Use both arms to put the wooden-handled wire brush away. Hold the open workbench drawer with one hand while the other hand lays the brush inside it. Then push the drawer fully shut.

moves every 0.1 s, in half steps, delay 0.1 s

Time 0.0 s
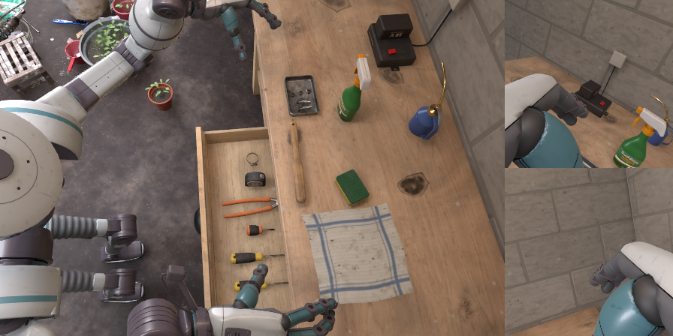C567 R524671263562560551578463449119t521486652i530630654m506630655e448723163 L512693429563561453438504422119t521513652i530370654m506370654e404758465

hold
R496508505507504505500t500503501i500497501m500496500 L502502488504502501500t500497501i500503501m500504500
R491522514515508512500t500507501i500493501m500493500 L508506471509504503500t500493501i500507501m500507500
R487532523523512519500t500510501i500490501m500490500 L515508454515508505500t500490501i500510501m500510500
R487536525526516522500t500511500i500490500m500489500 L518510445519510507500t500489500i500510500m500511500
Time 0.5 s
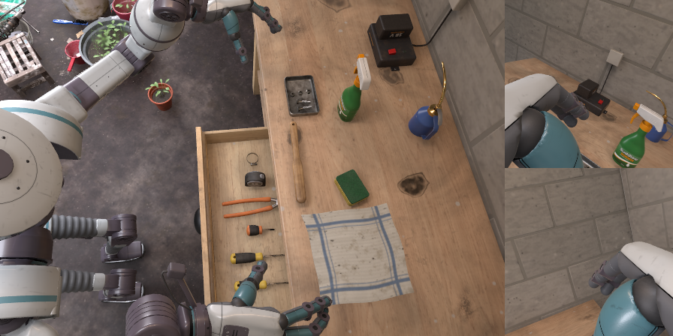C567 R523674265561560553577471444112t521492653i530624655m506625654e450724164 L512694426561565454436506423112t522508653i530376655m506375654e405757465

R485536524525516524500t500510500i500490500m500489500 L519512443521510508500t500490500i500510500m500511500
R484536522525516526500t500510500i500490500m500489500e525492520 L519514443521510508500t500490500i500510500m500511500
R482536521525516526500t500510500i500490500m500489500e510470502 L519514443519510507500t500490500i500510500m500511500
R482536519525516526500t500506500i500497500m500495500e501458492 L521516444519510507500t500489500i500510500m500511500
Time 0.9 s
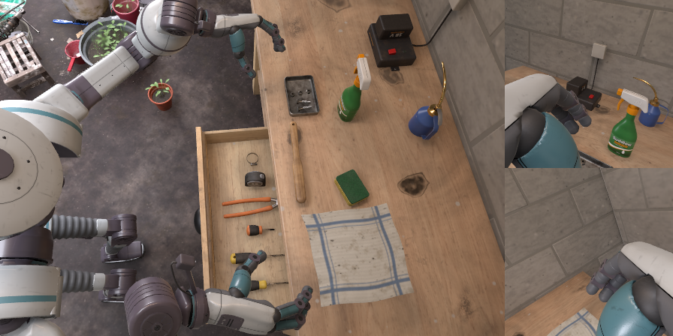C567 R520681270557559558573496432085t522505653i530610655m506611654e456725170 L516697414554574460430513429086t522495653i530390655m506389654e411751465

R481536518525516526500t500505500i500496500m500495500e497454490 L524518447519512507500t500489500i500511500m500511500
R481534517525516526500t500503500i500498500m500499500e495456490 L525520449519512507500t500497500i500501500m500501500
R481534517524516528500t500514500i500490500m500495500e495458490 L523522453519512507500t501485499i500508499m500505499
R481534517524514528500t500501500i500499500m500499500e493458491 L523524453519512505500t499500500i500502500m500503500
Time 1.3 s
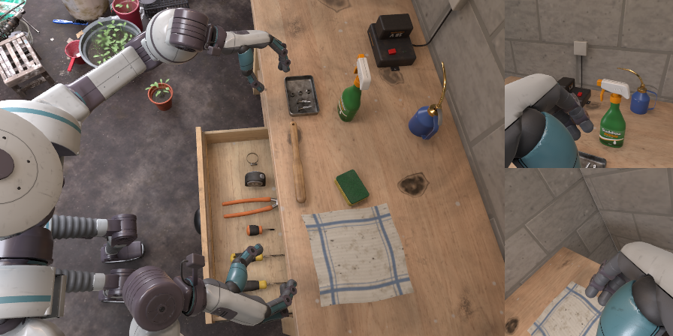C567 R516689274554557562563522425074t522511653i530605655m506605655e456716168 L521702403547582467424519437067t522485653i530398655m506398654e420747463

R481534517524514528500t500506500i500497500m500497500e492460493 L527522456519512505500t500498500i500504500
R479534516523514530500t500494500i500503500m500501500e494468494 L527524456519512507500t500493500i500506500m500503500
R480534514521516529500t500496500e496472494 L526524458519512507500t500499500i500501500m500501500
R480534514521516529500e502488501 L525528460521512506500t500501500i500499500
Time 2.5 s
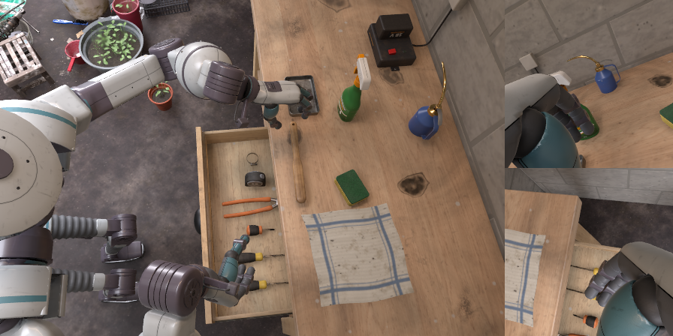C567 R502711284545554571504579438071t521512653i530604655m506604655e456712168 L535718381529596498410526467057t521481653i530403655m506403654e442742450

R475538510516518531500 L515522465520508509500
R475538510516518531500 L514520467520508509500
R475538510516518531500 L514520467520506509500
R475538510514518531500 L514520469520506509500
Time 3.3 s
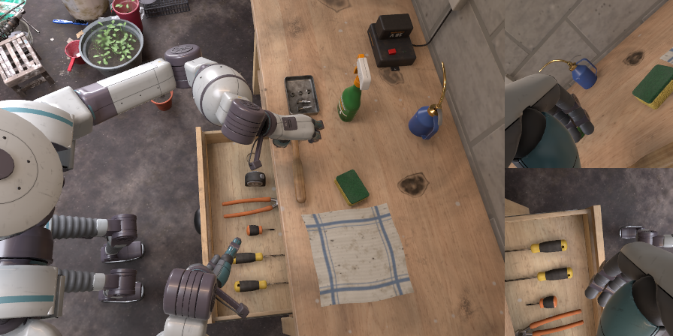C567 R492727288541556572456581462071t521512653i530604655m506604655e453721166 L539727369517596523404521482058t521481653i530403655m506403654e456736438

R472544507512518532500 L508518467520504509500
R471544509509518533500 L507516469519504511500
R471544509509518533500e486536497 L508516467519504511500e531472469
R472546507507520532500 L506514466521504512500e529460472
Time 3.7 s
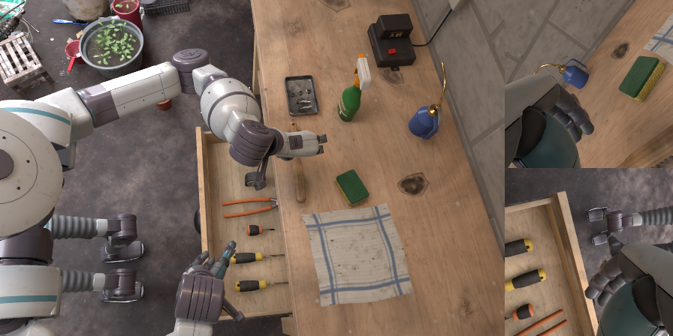C567 R486737290537559571432570478071t521512653i530604655m506604655e450725164 L541730362509592538402515488058t521481653i530403655m506403654e462733431

R472548507507520532500 L504514465521504512500e528448476
R472548507507518532500 L504512465520504509500e527432478
R469550508507518534500 L504514465520504509500e525424479
R472550507505520534500 L503514467519504511500e524422475
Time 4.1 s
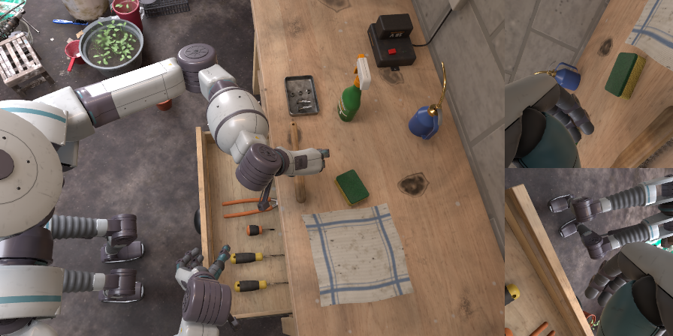C567 R480747291533564570415553492071t521512653i530604655m506604655e446732163 L541733355504586552401509492058t521481653i530403655m506403654e468723426

R472548507505520534500 L503512467517504511500e520430473
R470550506502518535500 L502510471516502510500e520440469
R475544506502516530500 L502506477512502509500e517452470
R479538505502512524500 L500508483511502506500e513466477
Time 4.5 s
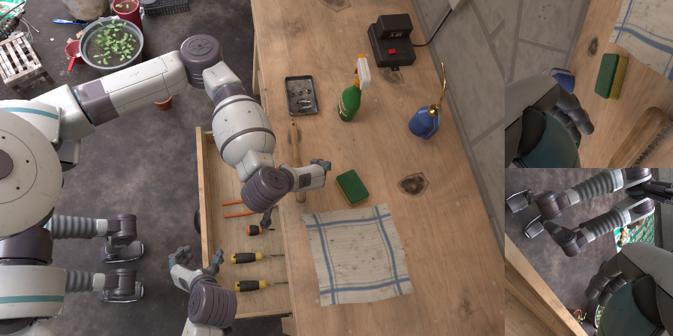C567 R473758293526569567405530506071t521512653i530604655m506604655e441736161 L542735349498578563400502495058t521481653i530403655m506403654e473708420

R489522502501508515500 L500506489e508480484
L499500496502500501500e502490494
hold
R499500502
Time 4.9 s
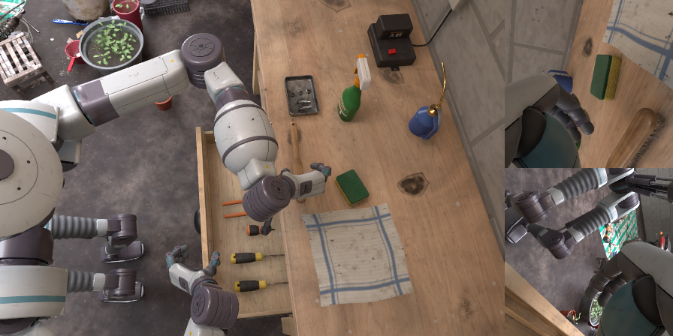C567 R471762293523571566403521511071t521512653i530604655m506604655e439738160 L542736348497575566400500495058t521481653i530403655m506403654e475703416

Rt500501500 Lt500499500i500501500
R502518505t500504500i500497500m500496500 L507520505t500496500i500504500m500504500e499494502
R509548512t500505500i500496500m500495500 L514548514499498502500t500493500i500507500m500507500e495480509
R510568521502498501500t500505500m500495500 L515570524t500490500i500510500m500510500e489470517
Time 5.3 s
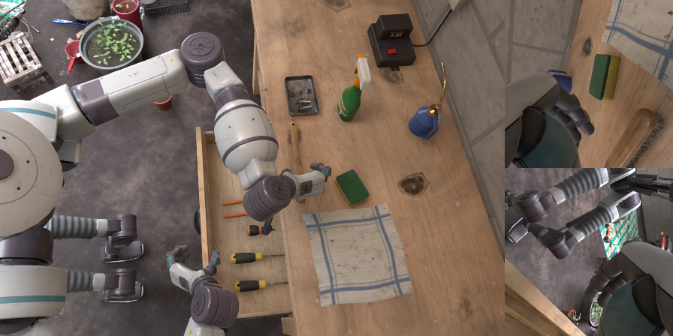C567 R471764294523571566403522511068t521514653i530602655m506602655e439739161 L542739348497575566400500495053t521479653i530405655m506405654e475702417

R508570524t500504500i500496500m500495500 L509572527t500489500i500511500m500510500e487464519
R503560522t500504500i500495500m500495500 L501564526t500490500i500511500m500511500e489482517
R503544516t500504500i500495500m500495500 L499542519t500490500i500511500m500511500e493498512
R501526509t500504500i500494500m500495500 L498528512t500504500i500506500m500511500
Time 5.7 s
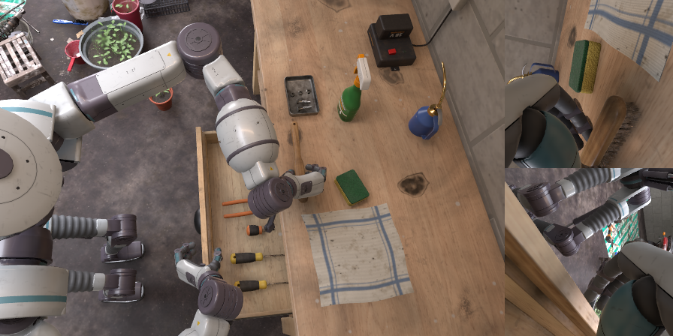C567 R473778298522571567403521510057t522519653i530597655m506596655e440745164 L544752353496575566400499494028t521467653i530419655m506418654e473696419

R501508504t500504500i500494500m500495500 L501510504i500506500m500499500
Rt500504500i500494500m500495500 Lt500491498i500504499m500501499
Rt500504500i500494500m500495500 Lt502476494i500513495m500505497
Rt500504500i500493500m500495500 Lt503465489i500520492m500511496
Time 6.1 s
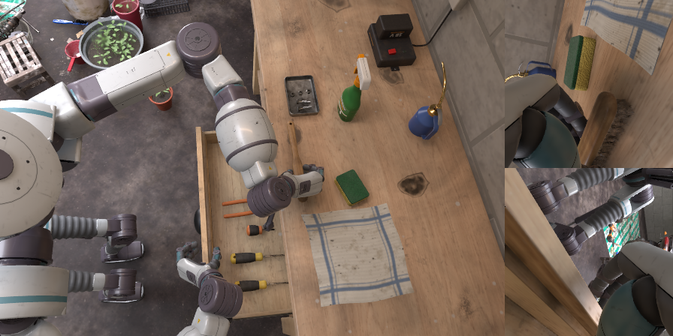C567 R473780299522571567403521510045t522524653i530590655m506590655e441748165 L544754354496576565400500495023t521466653i529425655m506421654e472698421

Rt500504500i500493500m500495500 Lt504467488i500522491m500512495
Rt500504500i500493500m500495500 Lm501512495
Rt500505500i500493500m500495500 Li499522491
Rt500505500i500493500m500495500
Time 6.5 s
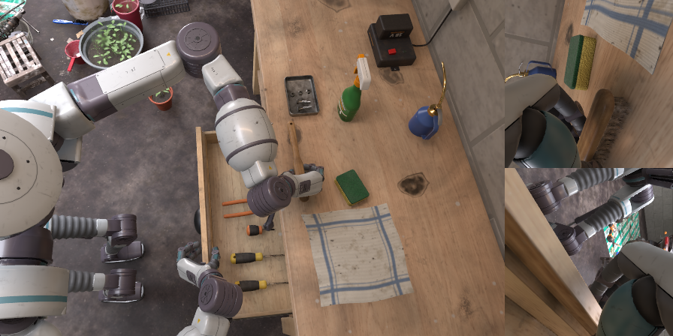C567 R473780299522571567403521510034t522528653i530581655m506583655e441747165 L544754354496576565400500495019t522463652i530425654m506422654e472698421

Rt499500500i500493500m500495500
Ri500493500m500495500
Ri500498499m500495500 L500486500
Rm500495500 L500460500
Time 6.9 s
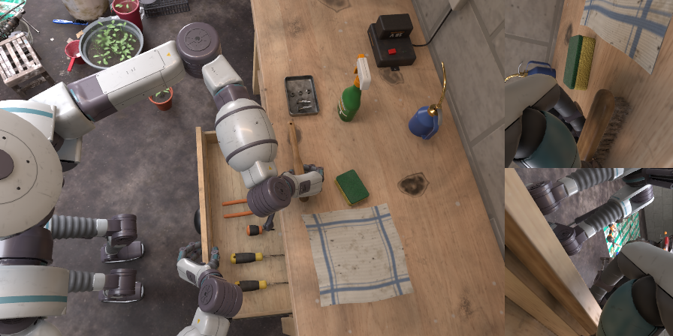C567 R472780299522571567403521510028t521528654i530575656m506577655e441747165 L544754354496576565400500495019t522463653i529425654m506422654e472698421

Rm500495500 L493436502500508500500
Rt501511498i500491498m500498499 L482430504500522500500t502475492i501518493m500510496e474460535
Rt502524494i500482494m500494496 L472444507500532500500t502477493i501517494e465466549
Rt504536489i499476491m500490494 L471466509500536500500t502473491i500519493e460480556
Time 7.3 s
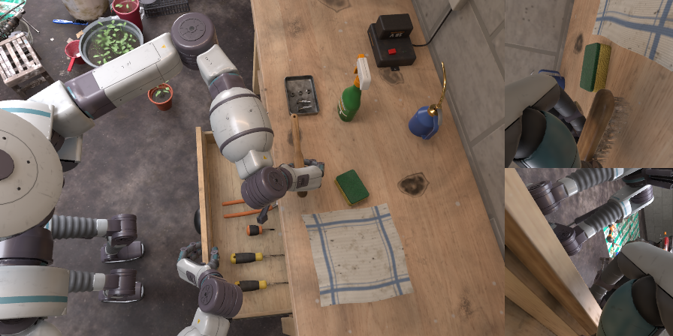C567 R472780299522571567403521510026t521528654i530575655m506575655e440747165 L543744354501576565400500502019t522463653i529425654m506422654e470693424

Rt504534490 L471484511499538502500t503469489i499521492m500512495e457494559
Rt503526493i499482493m501493497 L471486511499538502500t503468488i499522491e452492561
Rt504529492i501479493m501492497 L467486509499538502500e450494561
Rt505532490i501477491m501491496 L467484509498538499500m501512495e445496563
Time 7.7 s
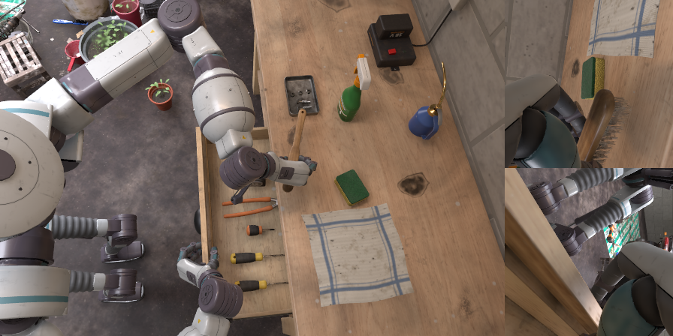C567 R473780299522571567403521510023t520531653i529574655m506575654e441748165 L537738356520575563405499532019t521463653i529425654m505422654e461690436

Rt505535488i499474489m500489495 L467490509497538501500
Rm500490496 L471484511500538500500
R504506499500502500500t508531489i499474489m500489496 L471488511499538502500
Ri504475490 L470488512499538502500
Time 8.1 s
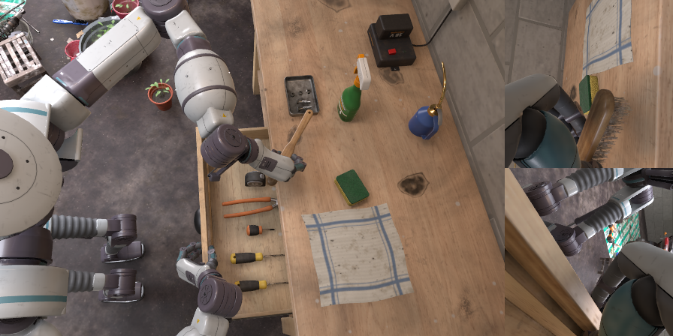C567 R472780299522571567403521510014t516538652i525572654m506572653e440747165 L530735358537575555417500556019t521463653i529425654m506422654e450690449

L472486513497538501500
R506506500 L472488513497538501500e431504554
Rt506532489i490478491 L474488512499540502500e433502548
Re500502500 L474488512499540502500e433502544
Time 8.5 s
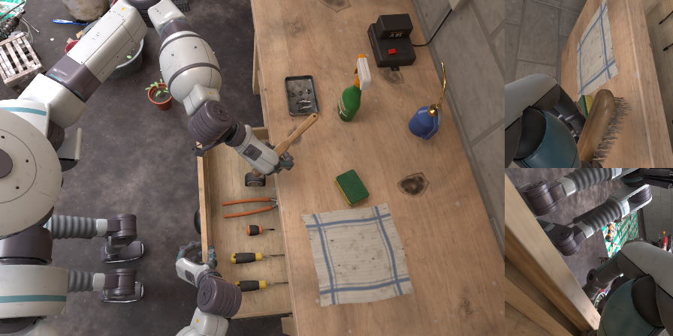C567 R472779300522571567403521510013t519536652i541570654m505571653e440747165 L525732360549576544433500574019t521463653i529425654m506422654e436691460

Ri490477490m501491496 L474488512499538502500e434506540
L472490513499538502500e436506536
L474492514499538502500e436506534
L474498514497538501500e438508531
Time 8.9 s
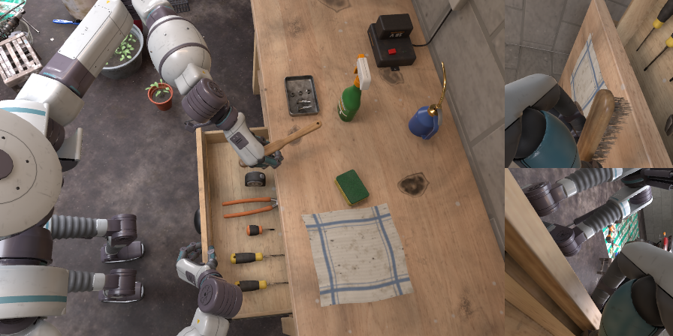C567 R472779299522571567403521510014t516537652i524571655m506572653e440747165 L519729361560575527460499592019t521463653i529425654m506422654e423692468

L474506514497538501500
L476510515499540502500
L476514515499540502500
L476514513499538502500
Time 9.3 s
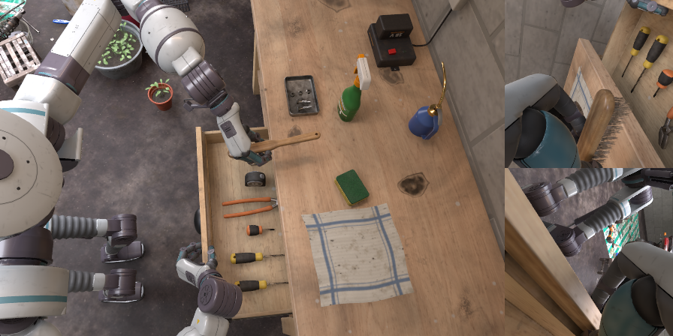C567 R472779299522571567403521510014t516537652i524571655m506572653e440747165 L514730363565575511483500599019t521463653i529425654m506422654e411694474

Ri505475490 L476514513499538502500
L476514513499538502500
L477514515499538502500e481514506
Rt505532488i491478490 L478516513501540503500e488512504
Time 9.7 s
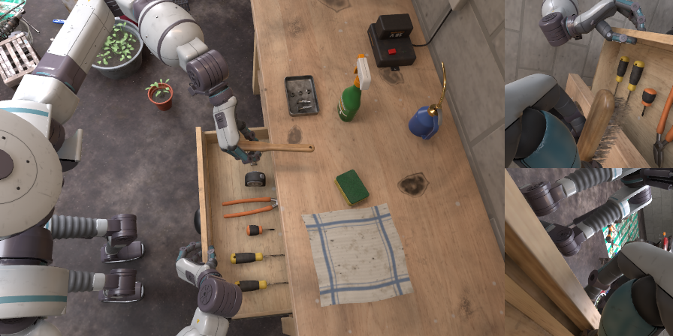C567 R472779299522571567403520510013t518537652i540570655m506571653e441747165 L507732365565575491514500599019t521463653i529425654m506422654e404698477

L479516511499540502500e493512502
L479516511499540502500
Rt508531489i493476490 L478514513499538502500
L477514515501538503500
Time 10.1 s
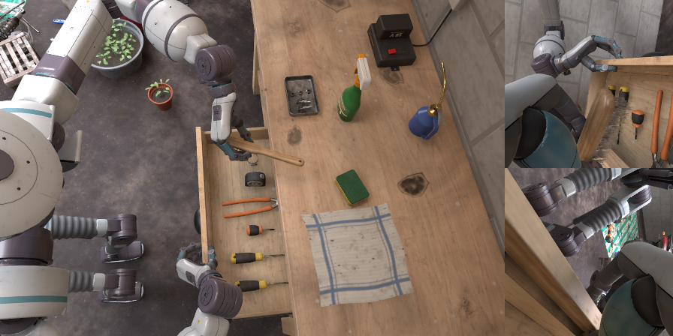C567 R472779299522571567403520510014t516537652i535571655m506572653e440747165 L502735367560575473541500591019t521463653i529425654m506422654e401701478

L476514513501540503500
L477514511501540503500
L479514510499540502500
Rt510531489i495475489 L479518510499540502500e524504492
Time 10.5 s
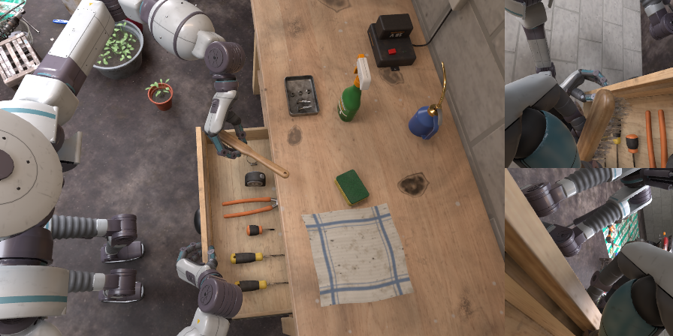C567 R472779299522571567403520510014t516537652i534571656m506572653e441747165 L497737369552575460562500579019t521463653i529425654m506422654e402704478

L483528511501540503500e526506493
L490542509501538503500e531508490
Rt507533488i487476489 L498560506501538503500
L504570501501538503500
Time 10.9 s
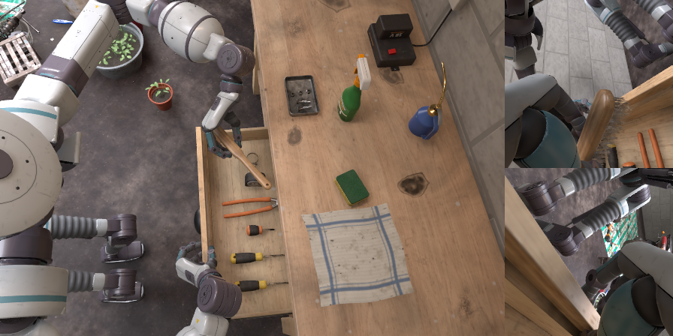C567 R472779299522571567403520511013t519536652i542570655m506571653e441747165 L492744370537575445583500556019t521463653i529425654m506422654e407706476

L506570500501534503500
Ri505477490 L506556502502528501500
L504534501502518501500e522506491
hold
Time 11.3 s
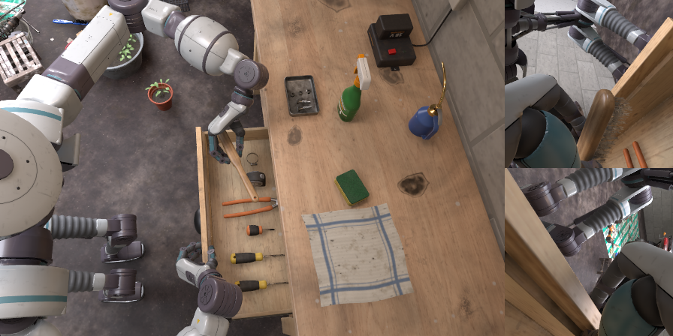C567 R472779299522571567403521510014t518537652i529571655m506571653e440747165 L492757371523575439593500536019t521463653i529425654m506422654e416711473

R506508500 L501502498
Ri496476489
L502502501
hold
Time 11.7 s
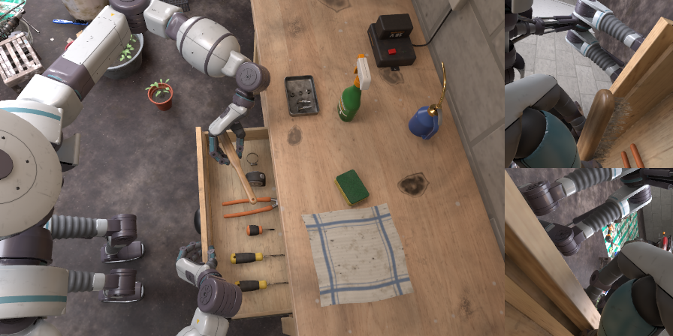C567 R472779299522570567403520510013t519537652i538570655m506571653e440747165 L492757370522576439594500534019t521463653i529425654m506422654e417710472

Ri489475489
L504502499
hold
L504502501
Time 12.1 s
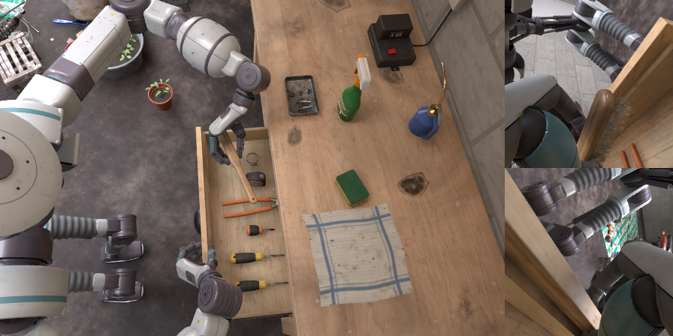C567 R472779299522571567403520510014t517537652i532571655m506571653e440747165 L492758370522576439594500534019t521463653i529425654m506422654e417711472

Rt510532488i497475489
hold
L500508500
L496536501500502500500
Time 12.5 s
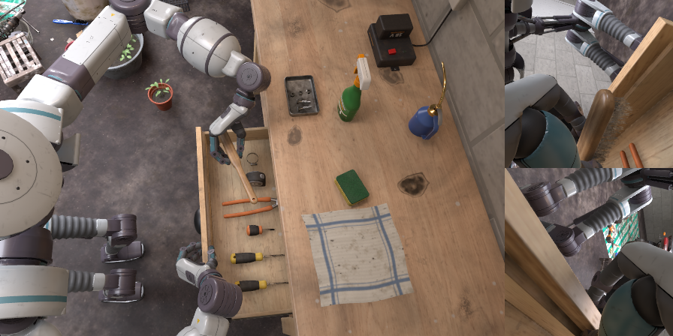C567 R472779299522571567403521510014t517537652i533571655m506571653e441747165 L492758371522576439594500534019t521463653i529425654m506422654e417711472

L491568501
L493586502500502500500e498522499
L496590501e501522498
L500590500e503524497
